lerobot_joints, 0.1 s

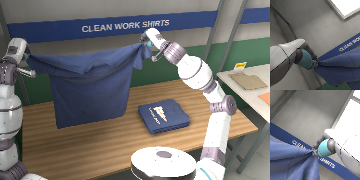R joints 148 43 -59 99 50 -70 46, 809 -152 693, 77 14 -62, 61 11 78, 0, tips 20 52 154, 29 67 156, 6 62 153. L joints 131 54 -28 86 66 -69 9, 802 447 700, 77 -17 -62, -60 13 -79, 0, tips 21 -49 154, 30 -63 155, 6 -63 155. Torso joints 281. Base. Camera -245 331 1262, 72 -31 -62, -34 -94 8
{"right_j1.pos": 148.3, "right_j2.pos": 43.0, "right_j3.pos": -58.7, "right_j4.pos": 99.1, "right_j5.pos": 50.3, "right_j6.pos": -70.0, "right_j7.pos": 45.6, "right_grip.pos": 0, "right_thumb_x.pos": 20.3, "right_thumb_y.pos": 51.9, "right_thumb_z.pos": 153.8, "right_index_x.pos": 29.2, "right_index_y.pos": 67.0, "right_index_z.pos": 155.8, "right_middle_x.pos": 5.7, "right_middle_y.pos": 62.2, "right_middle_z.pos": 153.5, "left_j1.pos": 131.2, "left_j2.pos": 53.8, "left_j3.pos": -27.8, "left_j4.pos": 86.2, "left_j5.pos": 66.0, "left_j6.pos": -68.8, "left_j7.pos": 9.0, "left_grip.pos": 0, "left_thumb_x.pos": 20.6, "left_thumb_y.pos": -48.9, "left_thumb_z.pos": 153.7, "left_index_x.pos": 30.2, "left_index_y.pos": -63.3, "left_index_z.pos": 155.1, "left_middle_x.pos": 6.3, "left_middle_y.pos": -62.8, "left_middle_z.pos": 154.7, "t1.pos": 280.7, "forward.pos": 0.0, "left.pos": 0.0, "turn_left.pos": 0.0}

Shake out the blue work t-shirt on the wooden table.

{"right_j1.pos": 148.7, "right_j2.pos": 43.3, "right_j3.pos": -58.5, "right_j4.pos": 99.7, "right_j5.pos": 50.4, "right_j6.pos": -70.5, "right_j7.pos": 45.7, "right_grip.pos": 0, "right_thumb_x.pos": 25.5, "right_thumb_y.pos": 84.7, "right_thumb_z.pos": 139.4, "right_index_x.pos": 28.2, "right_index_y.pos": 42.7, "right_index_z.pos": 145.0, "right_middle_x.pos": 6.7, "right_middle_y.pos": 54.0, "right_middle_z.pos": 149.4, "left_j1.pos": 131.3, "left_j2.pos": 54.2, "left_j3.pos": -27.5, "left_j4.pos": 86.8, "left_j5.pos": 66.1, "left_j6.pos": -69.1, "left_j7.pos": 9.3, "left_grip.pos": 0, "left_thumb_x.pos": 24.8, "left_thumb_y.pos": -81.1, "left_thumb_z.pos": 139.2, "left_index_x.pos": 28.3, "left_index_y.pos": -42.0, "left_index_z.pos": 145.2, "left_middle_x.pos": 6.9, "left_middle_y.pos": -52.2, "left_middle_z.pos": 149.0, "t1.pos": 280.9, "forward.pos": -36.7, "left.pos": 0.0, "turn_left.pos": 0.0}
